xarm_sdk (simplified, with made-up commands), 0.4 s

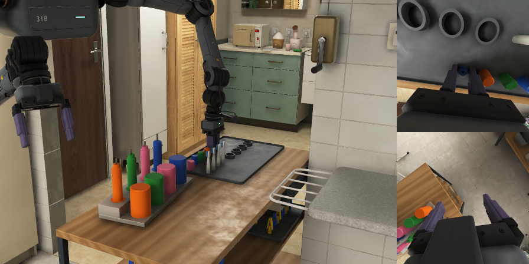R 507 -302 294, 44 -10 -89, -15 -99 3, 94. L 277 507 17, 0 0 -100, 27 -96 0, 28. Camera 1459 -793 619, -67 69 -29, 72 70 1
right.set_servo_cartesian([507.1, -301.9, 293.9, 178.0, -26.6, -8.0])
right.set_gripper_position(850)
left.set_servo_cartesian([277.1, 507.2, 17.2, 180.0, -0.1, 15.8])
left.set_gripper_position(252)

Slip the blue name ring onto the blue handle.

right.set_servo_cartesian([507.0, -302.0, 294.1, 178.0, -26.6, -8.0])
left.set_servo_cartesian([277.0, 507.2, 17.1, 180.0, -0.1, 15.8])
left.set_gripper_position(144)
